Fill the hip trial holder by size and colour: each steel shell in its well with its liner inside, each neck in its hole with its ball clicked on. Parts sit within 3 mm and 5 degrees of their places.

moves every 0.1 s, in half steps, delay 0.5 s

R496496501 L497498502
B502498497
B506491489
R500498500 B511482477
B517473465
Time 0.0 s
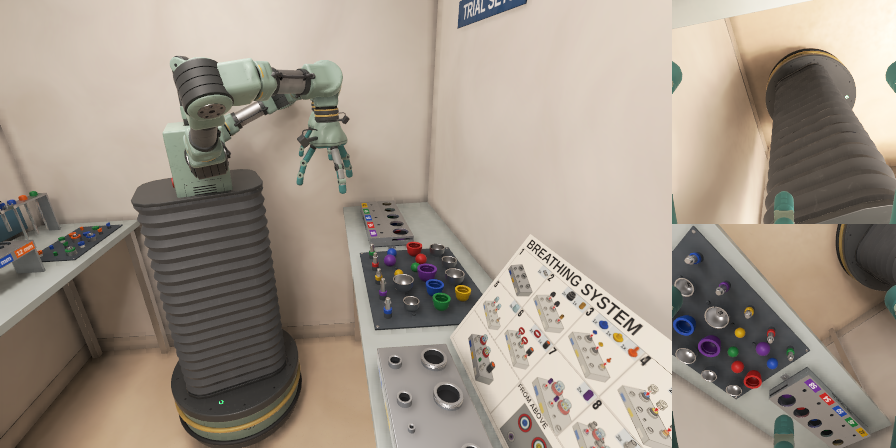C523 R492561473500600500463500593142t500418647i571541647m429541647e434501432 L483563575500600500538500407142t500582647i571459647m429459647e441513631

L505500489 B522465455
B527457446
B530450438
B532446432
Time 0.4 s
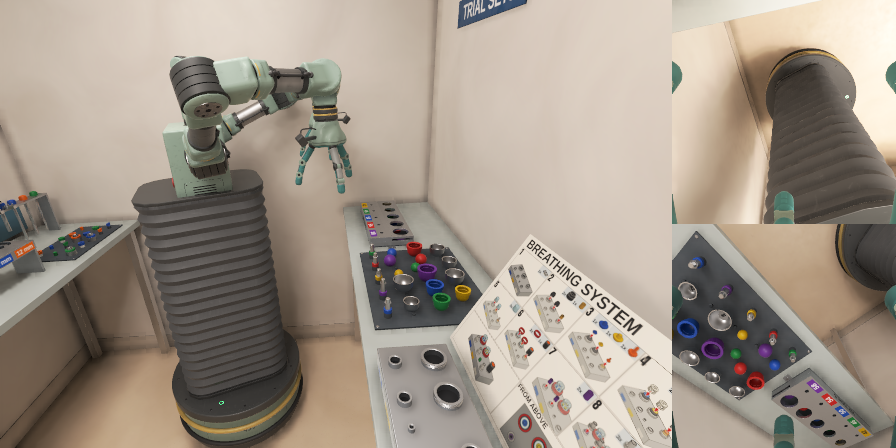C523 R491560470500600500465500594142t500418647i571541647m429541647e434501430 L485562572500600499536499407142t500582647i571459647m429459647e444513629

B533443428
B534441425
B534440425
B534441427
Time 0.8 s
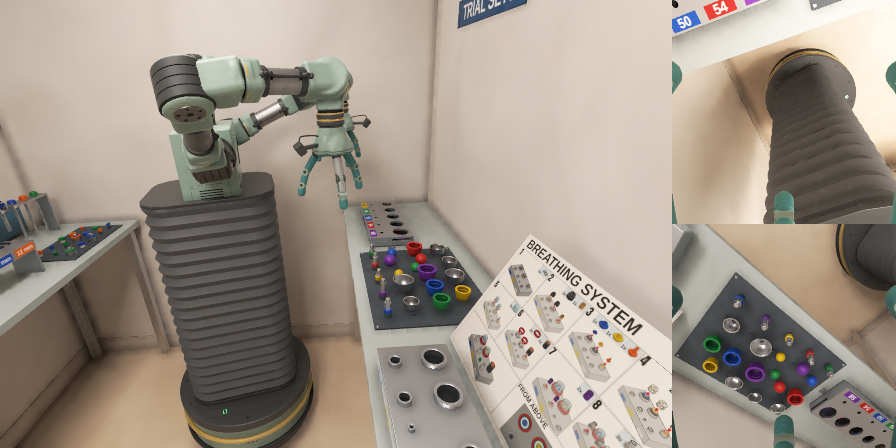C523 R495561442500600500478500598142t500418647i571541647m429541647e432501414 L502563544500600500522500402142t500582647i571459647m429459647e466514609

B533444430
B531449435
B527455442
B523462451
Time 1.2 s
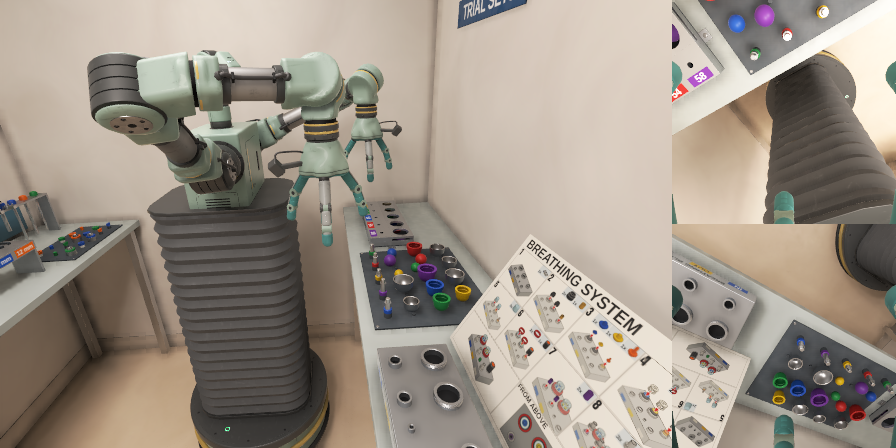C523 R490561399500600500500500600142t500418647i571541647m429541647e423501386 L520563497500600500501500400142t500582647i571459647m429459647e498513570

B519469460
B514478471
B509487483
hold
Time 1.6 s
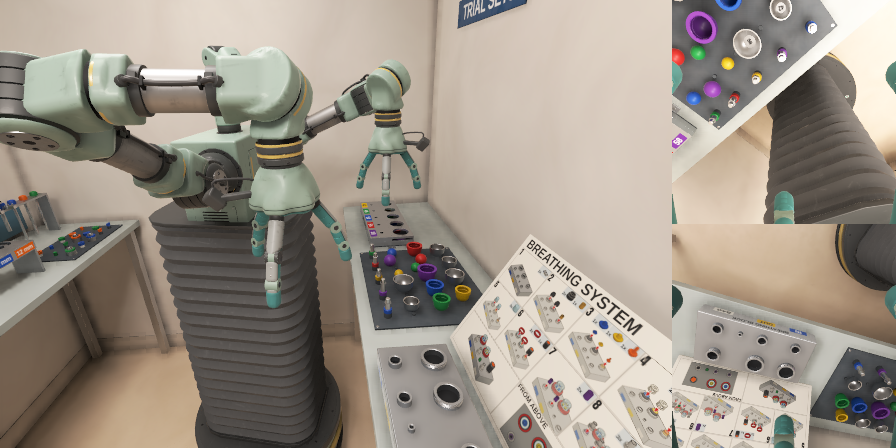C523 R478561361500600501520499598142t500418647i571541647m429541647e409501362 L527563451500600500480500402142t500582647i571459647m429459647e521513526

hold
hold
hold
hold
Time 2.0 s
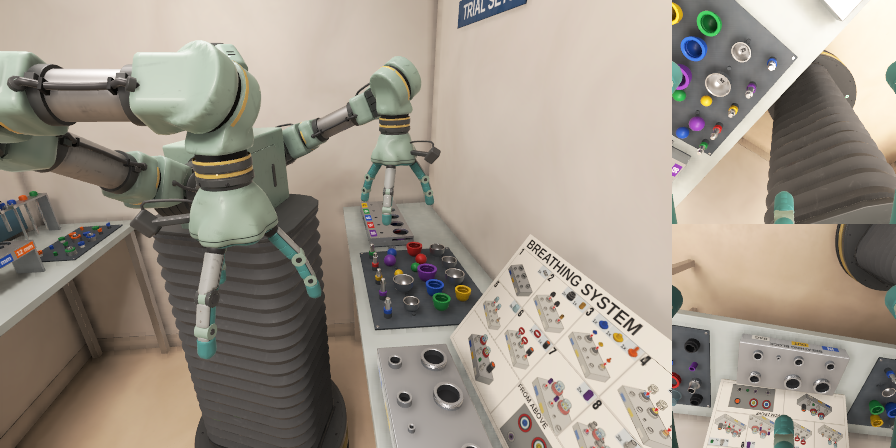C523 R468561342500600501530499595142t500418647i571541647m429541647e398501349 L526563426500600500470500405142t500582647i571459647m429459647e530513499

hold
hold
hold
hold
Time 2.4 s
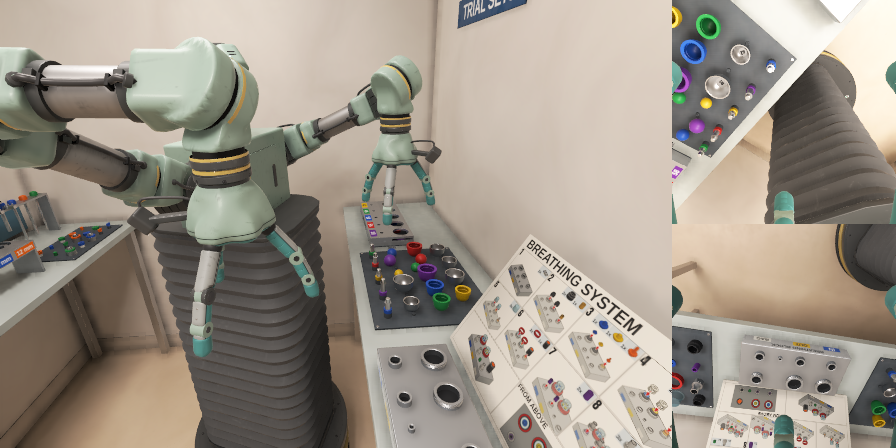C523 R468560343500600500531500595142t500418647i571541647m429541647e397500348 L526562427500600500470500405142t500582647i571459647m429459647e531513497

R499496506 L501510509500484500500t500494500i495503500m505503500
L505524511500466500500t500488500i489506500m511506500
L510544515500442500500t500489500i490506500m510506500
R498498501 L514556520500426500500t500491500i491505500m509505500
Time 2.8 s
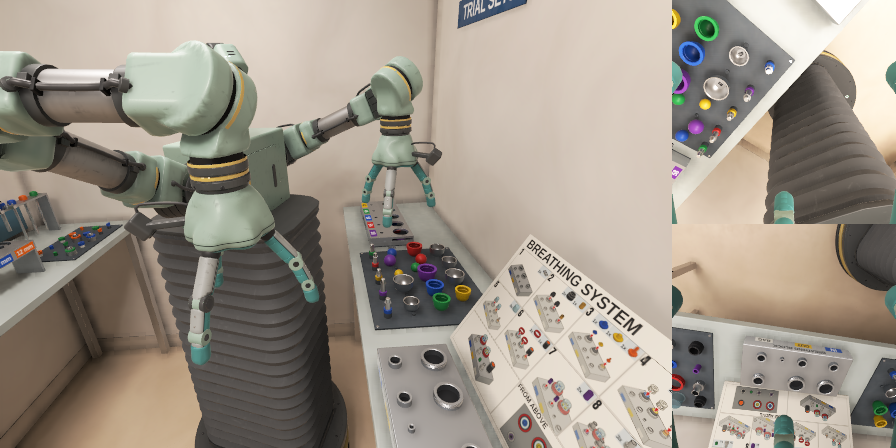C523 R468561341500600501531499595142t500418647i571541647m429541647e398501347 L526563425500600500470500405142t500582647i571459647m429459647e530513496

L514564524500416500500t500494500i490506500m510506500
L515566526500414500500t500495500i490506500m510506500
L515566526500412500500t500495500i491505500m509505500
L515566526500412500500t500493500i490506500m510506500e521568517
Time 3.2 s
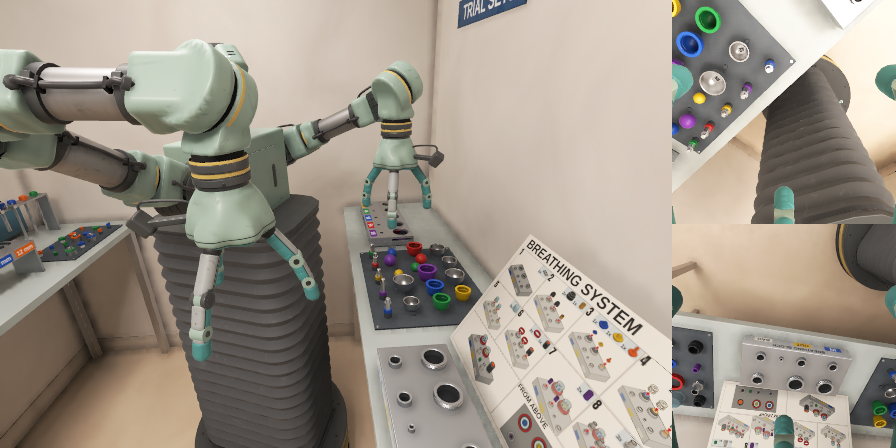C523 R468561342500600500531500595142t500418647i571541647m429541647e398501348 L527566427500600500482500402130t500573647i563464647m437464647e531515496

L515566526500412500500t500492500i490506500m510506500e520572518
L515566526500412500500t500492500i490506500m510506500e517572517
L515566526499412498500t500492500i490506500m510506500e514568520
L515566526499412498500t500491500i491505500m509505500e511568519
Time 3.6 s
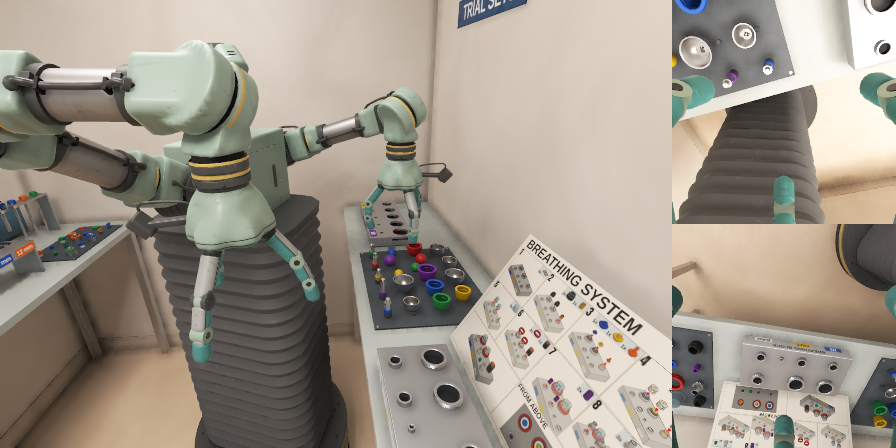C523 R468561342500600500531500595142t500418647i571541647m429541647e398501347 L530578430499600500533500406107t500565647i551470647m449470647e536524500

L514566524500412500500t500491500i495503500m505502500e509572516
L516564523500412500500t500489500i496502500m504502500
L516566523500412500500t500496500
L517566525500412500500t500491498i486508496m514508496
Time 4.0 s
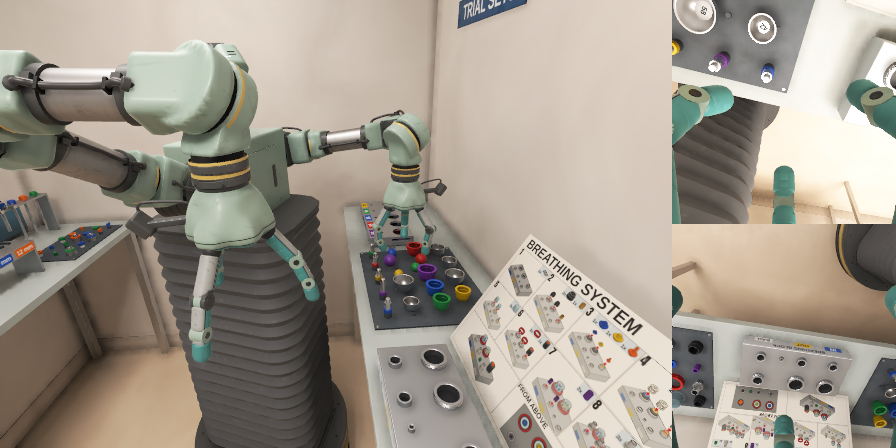C523 R468561342500600500531500595142t500418647i571541647m429541647e398501347 L533590435499600500578500437083t500555647i540477647m460477647e540537504

L515566526500412500500t500496500i499500500m501501500
L514564524500414500500t500491499i493504498m507504498
L514564524500416500500t500499500i506497501m494497501
L515560521500422500500
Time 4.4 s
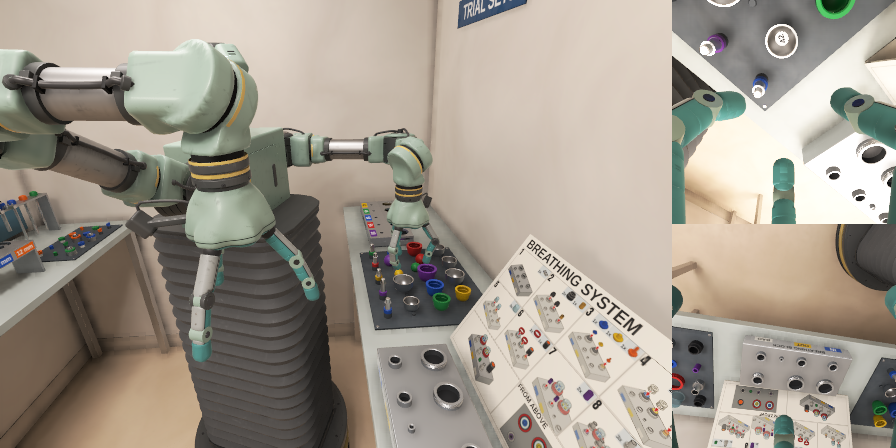C523 R468561342500600500531500595142t500418647i571541647m429541647e398501347 L536602438500600499599500488064t500543647i533481647m467481647e541549508

L511548519500436500500e494540516
L507534514500452500500
L504518509500472500500
hold
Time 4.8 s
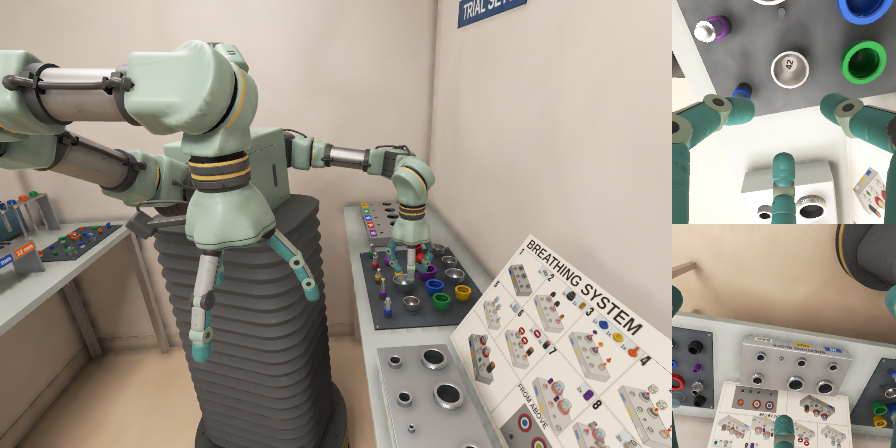C523 R468561342500600500531500595142t500418647i571541647m429541647e397501347 L539615442500600500591501541049t500536646i526485646m474485646e541562513

hold
L499498503
hold
hold
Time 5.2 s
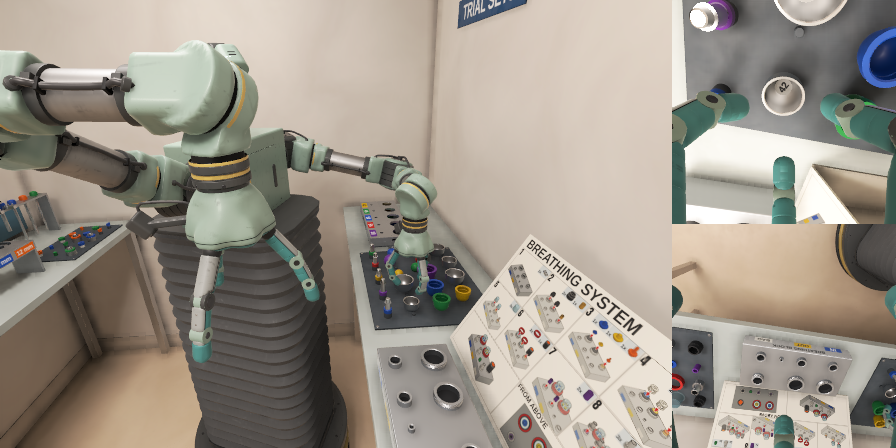C523 R468561342500600500531500595142t500418647i571541647m429541647e398501347 L541624445500600500569501572058t500537646i532482646m468482646e540570516

hold
L498496504
L496494505
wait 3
L498516501
L497534499
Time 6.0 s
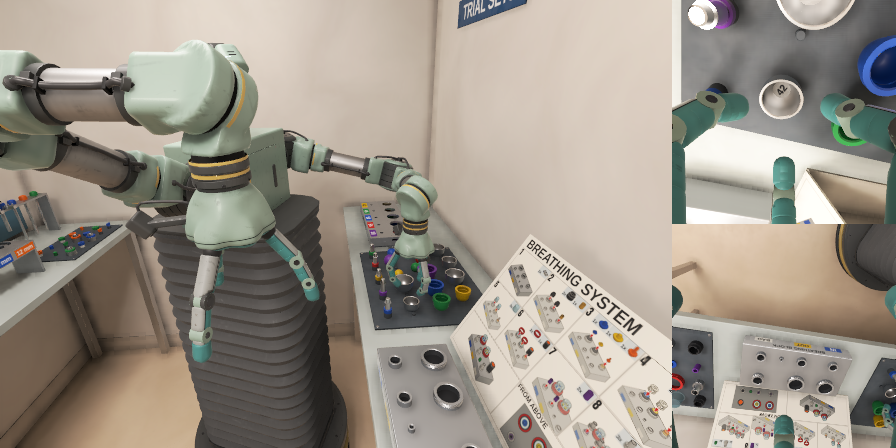C523 R468561342500600500531500595142t500418647i571541647m429541647e398501348 L542624446500600500567501574058t500537646i532482646m468482646e540571516

L496550501502498499500
L496552501e491526494
L497544502e495516496
L497534502e497508499
L499518503
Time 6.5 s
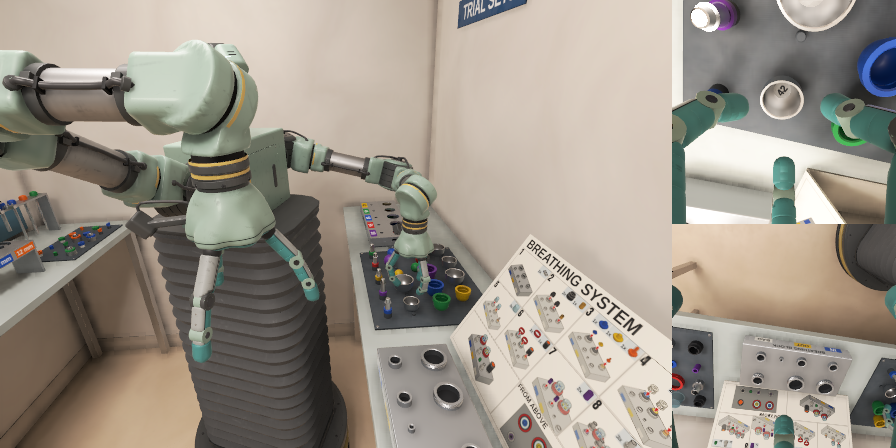C523 R468561342500600500531500595142t500418647i571541647m429541647e398501348 L542624446500600499567501574058t500537646i532482646m468482646e540571517

hold
hold
hold
Lt500497500i497502500m503502500
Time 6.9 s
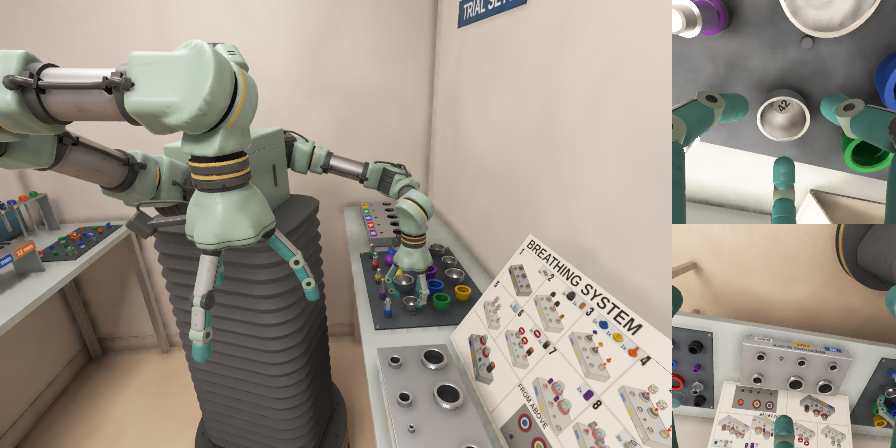C523 R468561342500600500531500595142t500418647i571541647m429541647e398501347 L541634445500600500566500575058t500537646i532482646m468482646e538576516

Lt500496500i496502500m504502500
hold
Lt500496500i496502500m504502500
Lt500496500i496502500m504502500
hold
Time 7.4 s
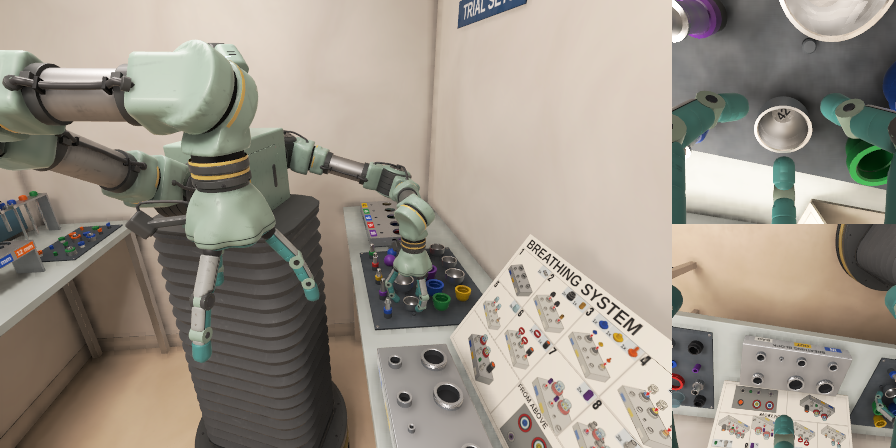C523 R468561342500600500531500595142t500418647i571541647m429541647e398501348 L541636445500600500566500575058t500537646i532482646m468482646e538576516

Lt500496500i496502500m503502500
Lm503502500
Lt500496500i496502500m504502500
Lt500496500i501500500m499500500
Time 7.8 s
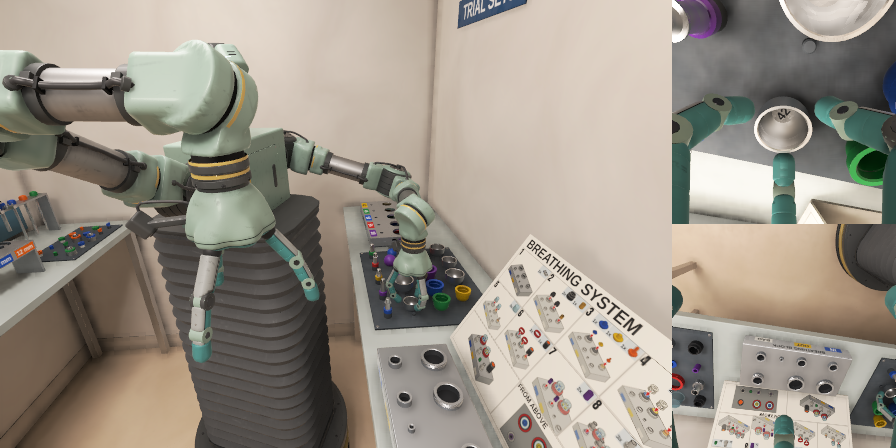C523 R468561342500600500531500595142t500418647i571541647m429541647e398501348 L541636445500600500566500575048t500532646i527484646m473484646e538576516

Lt500498500i496502499m504502499
Lt500494498i489506496m511506496
Lt500489495i483510492m517510492
hold
L498496501
L498482501i485508493
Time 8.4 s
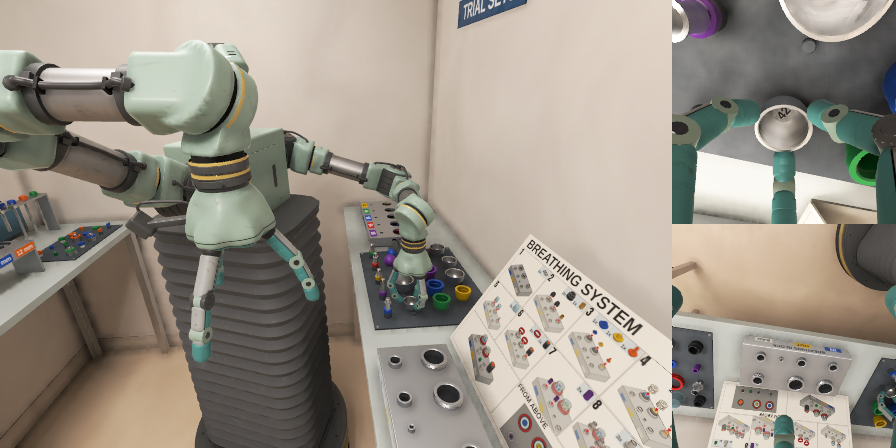C523 R468561342500600500531500595142t500418647i571541647m429541647e398501347 L541636446500600500566500575040t500527646i524486647m475486647e538576516

L499464506500498500500
L500444524499496498500
L500436549500492500500
L501444582498490501500
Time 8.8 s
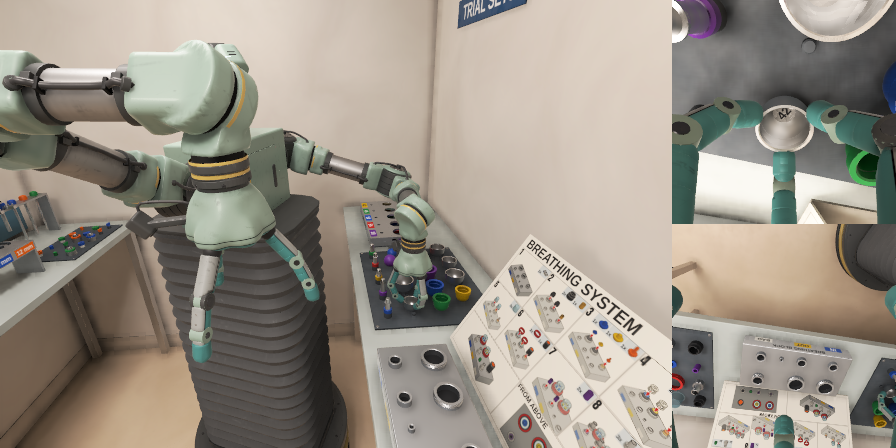C523 R468561342500600500531500595142t500418647i571541647m429541647e398501347 L541636446500600500566500575036t500527646i522488646m477487646e538576516

L503462610498490501500
L504480626500490500500
L505490630500488500500
L505496630501488502500
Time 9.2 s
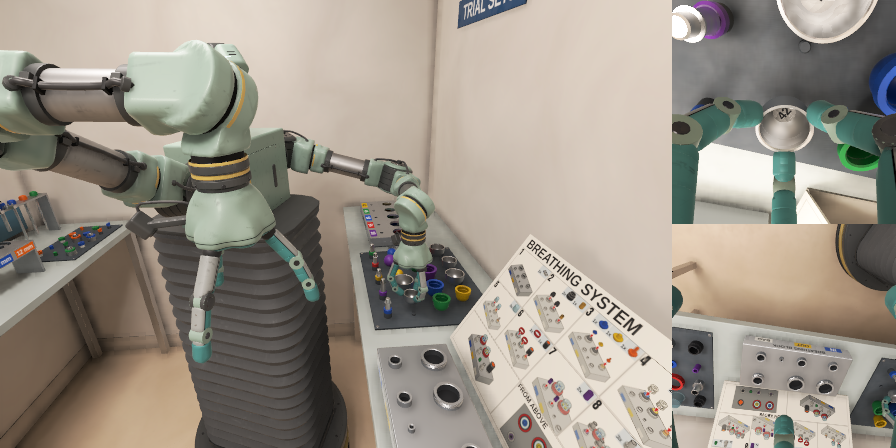C523 R468561342500600500531500595142t500418647i571541647m429541647e398501348 L541630448501600500565499576036t500527646i522488646m477487646e539573517

L503498631501488502500
L503498631500490500500
L503498631500490500500
L505498633500488500500
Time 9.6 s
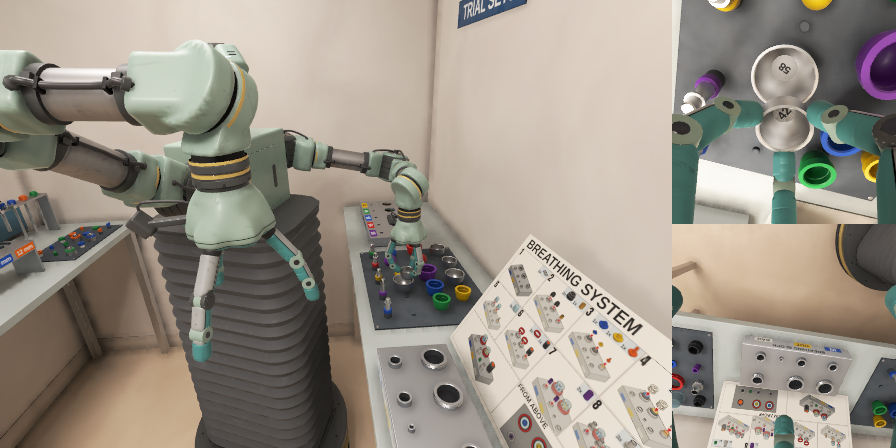C523 R468561342500600500531500595142t500418647i571541647m429541647e398501348 L542624467501600500560500580036t500527646i522488646m477487646e540569535

L506498632500488500500
L505498630500488500500
L505498630503490501500t500488496i485507494
L503498631503490501500
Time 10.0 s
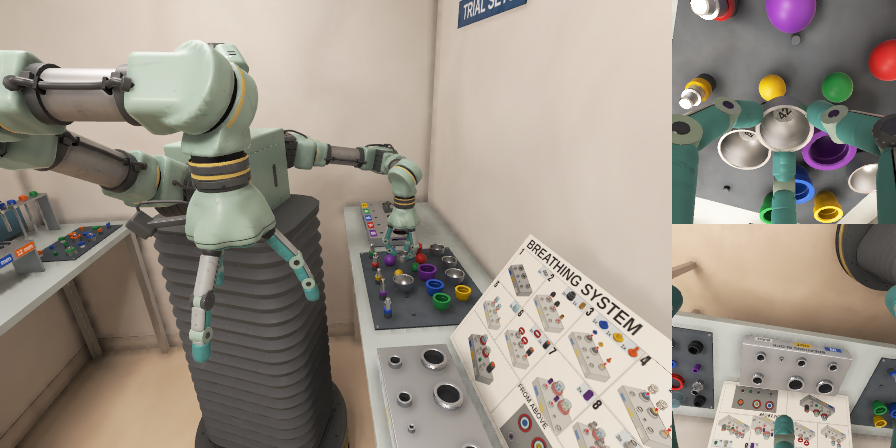C523 R468561342500600500531500595142t500418647i571541647m429541647e397501347 L543624490500600499554500584036t500527646i522488646m477487646e535568558

L503498631501488502500
L505496630500488500500
L505498630500488500500
L505498630502488499500
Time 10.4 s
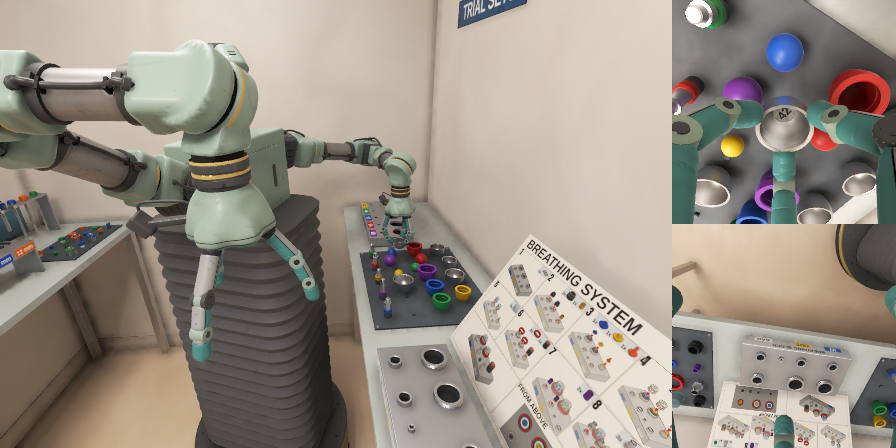C523 R468561342500600500531500595142t500418647i571541647m429541647e398501347 L544624514500600499548501588036t500527646i522488646m477487646e524566579

L505498630502488499500
L504498629502490499500
L504498629500490500500
L504498629500488500500m514510493
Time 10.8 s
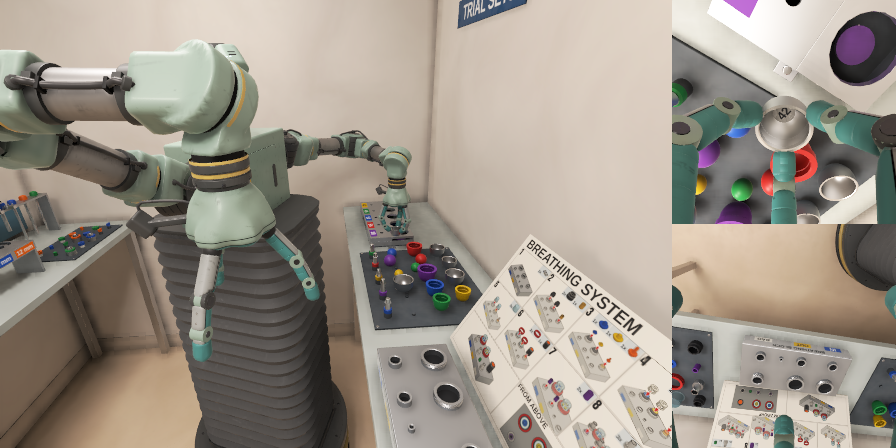C523 R468561342500600500531500595142t500418647i571541647m429541647e398501347 L545624538500600500541500591036t500526646i522487646m477487646e509561596

L505496630500488500500
L505496630502488499500
L505496630502488499500
L502498630500488500500
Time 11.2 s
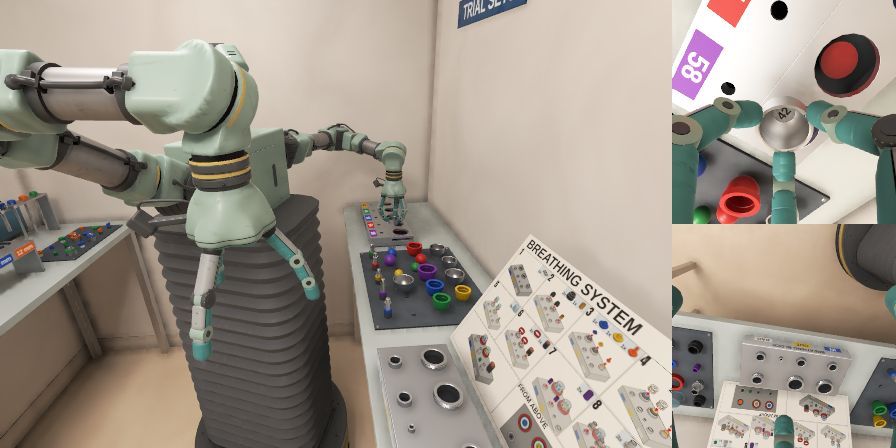C523 R468561342500600500531500595142t500418647i571541647m429541647e398501347 L546624561500600500535500594036t500526646i522487646m477487646e495555606

L504498629500490500500
L504498629500490500500t500488495m515508493
L504498629502488499500
L503500624502488499500
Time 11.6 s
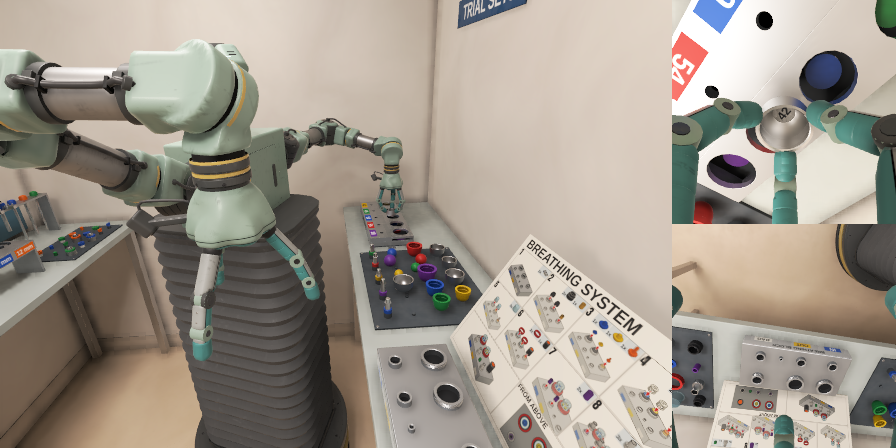C523 R468561342500600500531500595142t500418647i571541647m429541647e398501347 L547624585500600500528500596036t500527646i522487646m477488646e485550611

L502502615502490499500
L502508591502492499500
L502510567502494499500
L501508536
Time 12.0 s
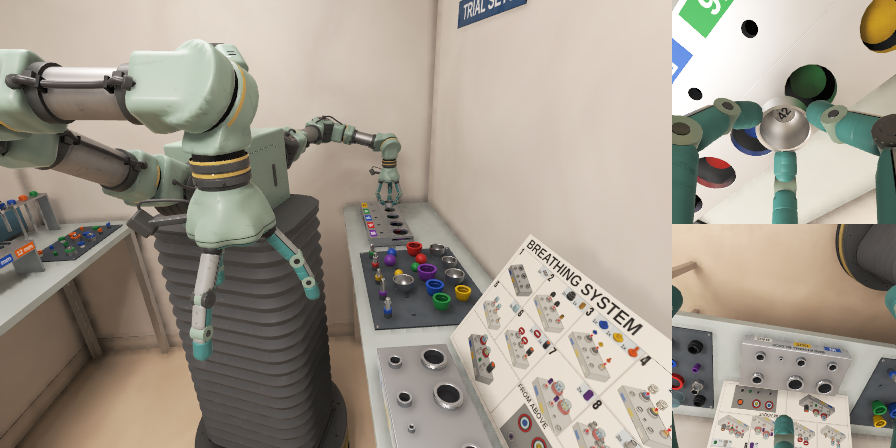C523 R468561342500600500531500595142t500418647i571541647m429541647e398501347 L548624609500600499521501598036t500527646i522487646m477488646e480547613

L499502516
hold
hold
hold
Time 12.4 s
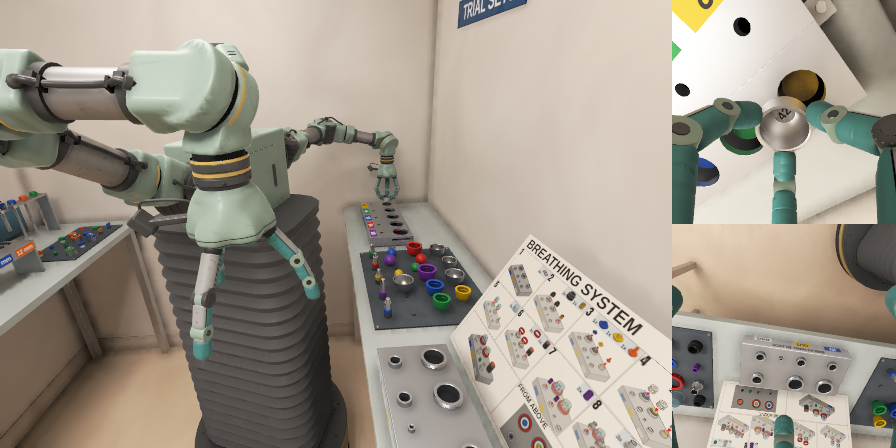C523 R468561342500600500531500595142t500418647i571541647m429541647e398501347 L549625629500600500515500599036t500526646i522487646m477487646e482548612

hold
L498496497
hold
L498496497
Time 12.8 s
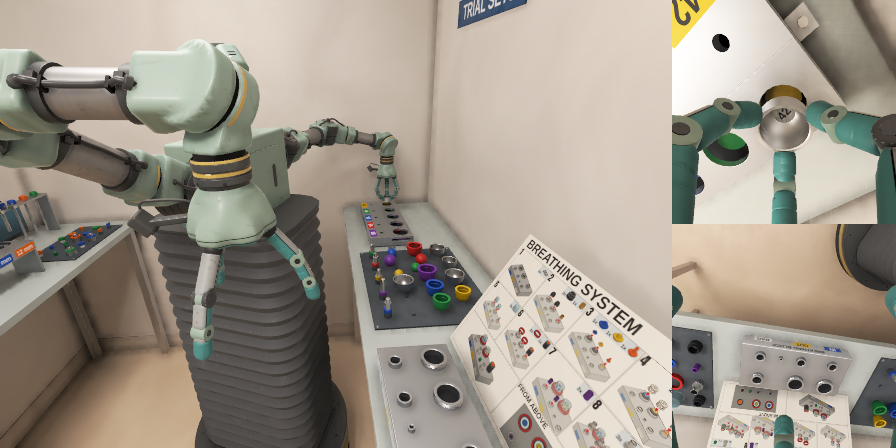C523 R468561342500600500531500595142t500418647i571541647m429541647e398501347 L549627632500600500514500599036t500526646i522487646m477487646e484550611

hold
hold
L497508499
L497518499
L497526499i486509493m516508493
